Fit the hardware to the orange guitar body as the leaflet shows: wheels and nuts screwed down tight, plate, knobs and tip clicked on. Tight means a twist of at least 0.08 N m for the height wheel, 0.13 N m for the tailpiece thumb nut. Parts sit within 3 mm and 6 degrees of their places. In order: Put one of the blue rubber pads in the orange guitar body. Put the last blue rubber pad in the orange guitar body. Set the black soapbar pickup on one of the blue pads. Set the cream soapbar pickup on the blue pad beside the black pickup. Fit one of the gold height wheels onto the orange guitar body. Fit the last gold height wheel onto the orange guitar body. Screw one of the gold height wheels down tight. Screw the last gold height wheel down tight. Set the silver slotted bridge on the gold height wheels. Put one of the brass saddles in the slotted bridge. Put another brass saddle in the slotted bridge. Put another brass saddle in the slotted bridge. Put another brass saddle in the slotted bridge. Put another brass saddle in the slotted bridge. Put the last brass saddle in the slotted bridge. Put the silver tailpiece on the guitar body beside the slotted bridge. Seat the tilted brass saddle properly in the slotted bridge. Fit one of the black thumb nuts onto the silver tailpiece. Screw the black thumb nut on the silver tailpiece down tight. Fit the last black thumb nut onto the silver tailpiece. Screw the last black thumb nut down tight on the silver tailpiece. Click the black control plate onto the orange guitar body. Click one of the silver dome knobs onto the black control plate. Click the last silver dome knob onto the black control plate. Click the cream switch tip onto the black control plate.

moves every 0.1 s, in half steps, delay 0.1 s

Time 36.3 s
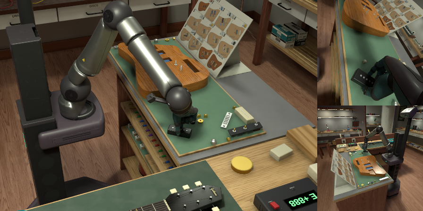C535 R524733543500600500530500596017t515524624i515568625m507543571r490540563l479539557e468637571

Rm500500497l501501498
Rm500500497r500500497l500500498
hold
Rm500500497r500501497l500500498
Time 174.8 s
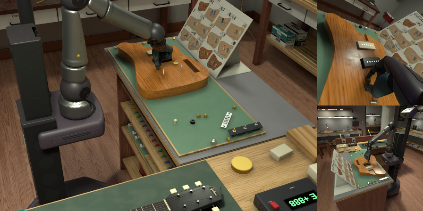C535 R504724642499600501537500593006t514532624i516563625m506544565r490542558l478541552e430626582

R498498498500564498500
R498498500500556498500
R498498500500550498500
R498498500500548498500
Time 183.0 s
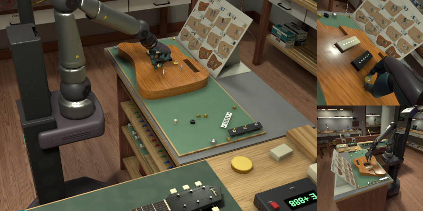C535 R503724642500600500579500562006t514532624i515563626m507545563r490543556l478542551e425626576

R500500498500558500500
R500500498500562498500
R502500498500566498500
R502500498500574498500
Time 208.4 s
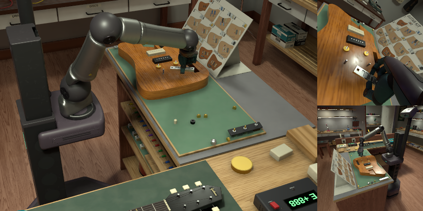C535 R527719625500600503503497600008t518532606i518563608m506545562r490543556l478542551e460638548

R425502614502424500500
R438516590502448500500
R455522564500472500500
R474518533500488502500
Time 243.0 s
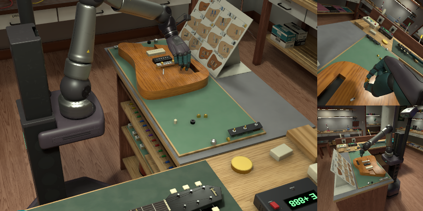C535 R529716628515599498547491412003t515533624i516559626m506544568r490541561l479540556e442631603

R394494591499520494500
R414508573498514496500e493510527
R436518554
R463518529
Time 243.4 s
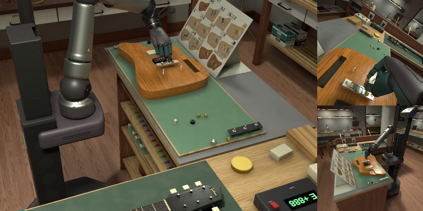C535 R512715642519598495537488408003t515533624i516559626m506544568r490541561l479540556e438632607

R483510512500502502500
hold
hold
hold
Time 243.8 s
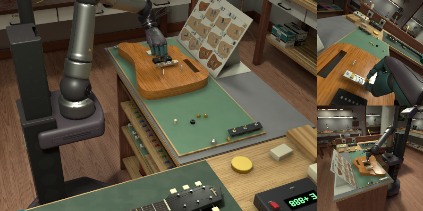C535 R509717645518598494535488407003t515533624i516559626m506544568r490541561l479540556e438633609

hold
hold
R502498496
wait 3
R500506496
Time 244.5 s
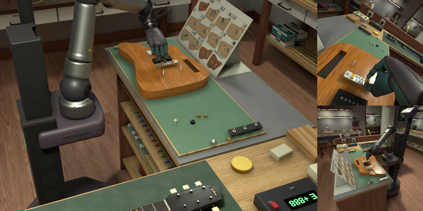C535 R509717645518598494535488407003t515533624i516559626m506544568r490541561l479540556e438633609

R502514496502500498500
R502516496
R500514498
hold
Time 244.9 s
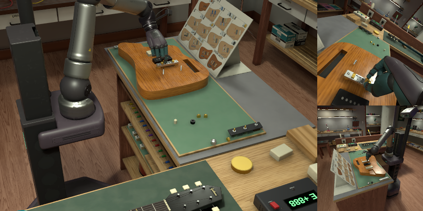C535 R509719645519598495535488407003t515533624i516559626m506544568r490541561l479540556e438633609

R496504498
R496502498
R496502498
R498502498
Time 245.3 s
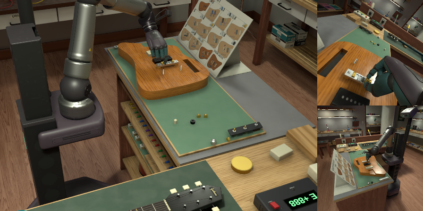C535 R509720645519598495535488407003t515533624i516559626m506544568r490541561l479540556e438633610

R500502498
Rt501505499i500494498r499500499l500500499
hold
hold
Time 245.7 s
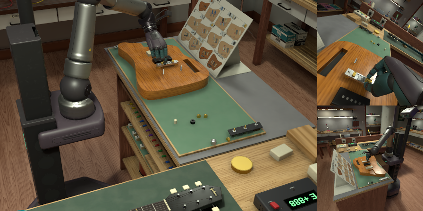C535 R509720645519598495535488407003t515533624i516558626m506544568r490541561l479540555e438634610

Rt501503499i501497499
Rt500501500i501500500r500500501l500500501
Rt500498500i500502500
Rt500496500i499504500
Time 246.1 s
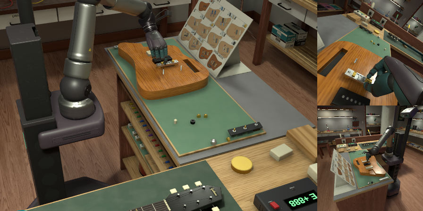C535 R509720645519598495535488407004t515533625i516559626m506544568r490541561l478540555e438634610

Rt500493500i499508500m500500502r500500501l501500501
Ri499506500m500499503r500500502l500500502
Rt500498500m500499504
Rt500501500r500500502l500500502
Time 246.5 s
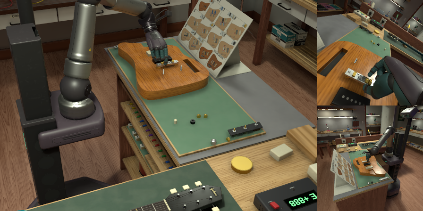C535 R509721645519598495535488407013t515526625i515566626m506544571r490541563l478540557e439634610

R501490490m500500502r500500502
R508472479i500499500m500500502r500500502
R523460453500500502500r500500502
R541462419l501499501
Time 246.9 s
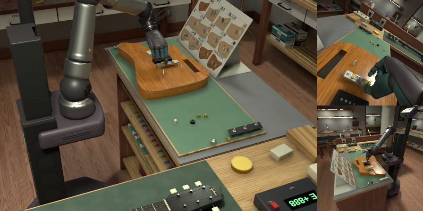C535 R510718643519598495535488407012t515528625i515566626m506543574r490540565l478540558e438633609

R555474389501500506500
R563486370503500506500
R568494363503500506500
R570500361503500506500
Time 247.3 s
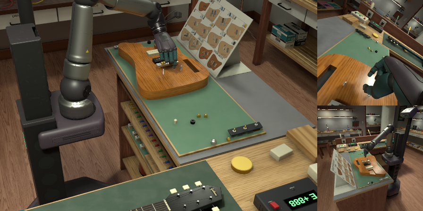C535 R519714625516599496536490407012t515528625i515566626m506543574r490540566l479539559e438630601

R570504361501500506500
R570508361501500508500
R568510361501500508500
R568512361503500508500
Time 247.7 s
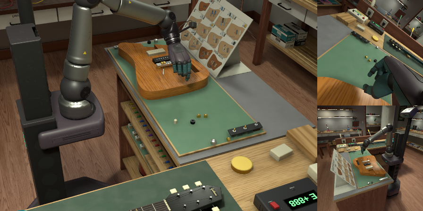C535 R532715602511599497536493407012t515528625i515566626m506543574r490540566l479539559e440629595

R568512361503498506500
R570514361503498506500
R570516361501498506500
R570518361501500506500
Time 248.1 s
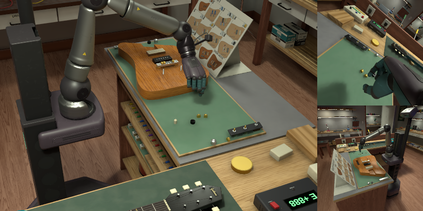C535 R544718579507600498537496407012t515528625i515566626m506543574r490540566l479539559e446630594

R568520361501500506500
R568520363501500506500
R568522365
R567526369500500504500
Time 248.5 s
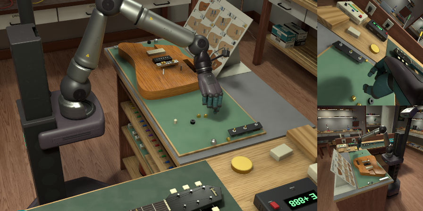C535 R556721556502600499538498407012t515528625i515566626m506543574r490540566l479539559e459634593

R558528382
R547528404
R533524436502500500500
R516514466
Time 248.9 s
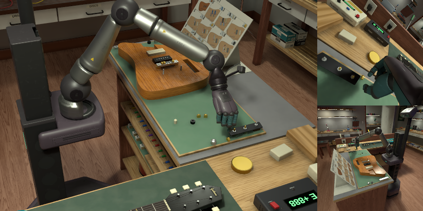C535 R566726537500600499537499407012t515528625i515566626m506543574r490540566l479539559e473641587

hold
hold
hold
hold
hold
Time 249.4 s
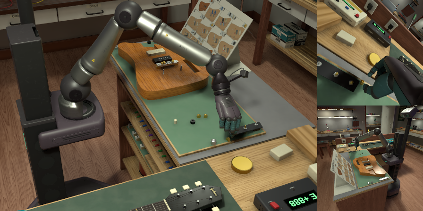C535 R567727534501600500538499407012t515528625i515566626m506543574r490540566l479539559e476643585

R498498502
hold
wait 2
R498518500
R498536498498500500500
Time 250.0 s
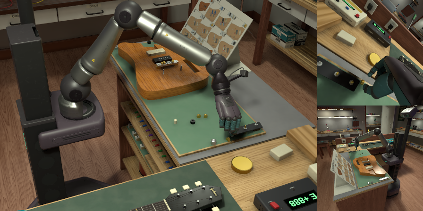C535 R567727535501600500538499407012t515528625i515566626m506543574r490540566l479539559e476643585

R498546498
R498540498
R496526498
hold
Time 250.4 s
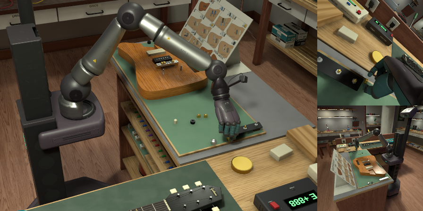C535 R567734534500600499538499407012t515528625i515566626m506543574r490540566l479539559e478645586

hold
hold
R500474500
R500450500
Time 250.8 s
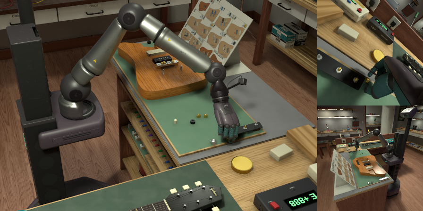C535 R567735534500600499538499407012t515528625i515566626m506543574r490540566l479539559e479645586

R500444500500488500500
R498460500500474500500
R498480498500476500500
R498490498
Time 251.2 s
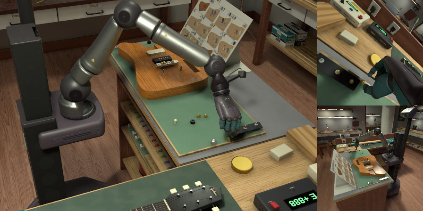C535 R567728534500600499545499411012t515528625i515566626m506543574r490540566l479539559e475642585

hold
hold
hold
R498518498500506500500e510506499
R498538498500512500500
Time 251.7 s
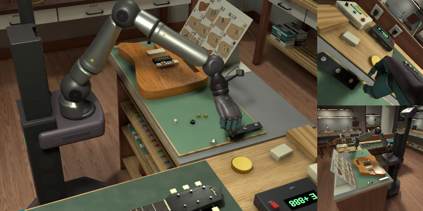C535 R567727534501600499548499412012t515528625i515566626m506543574r490540566l479539559e473641584

R498548500500516500500
R498542500500514500500
R498524500500510498500
R498512500
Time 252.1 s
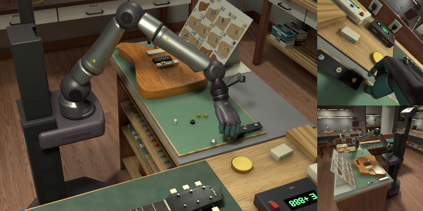C535 R567734534500600499542499409012t515528625i515566626m506543574r490540566l479539559e477644585

hold
hold
hold
R498498498500494500500
R498498498500488500500
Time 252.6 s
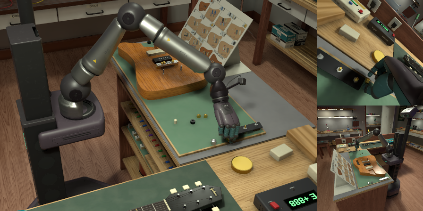C535 R567735534501600499540498408012t515528625i515566626m506543574r490540566l479539559e478644586

R498498498500488500500
hold
hold
hold
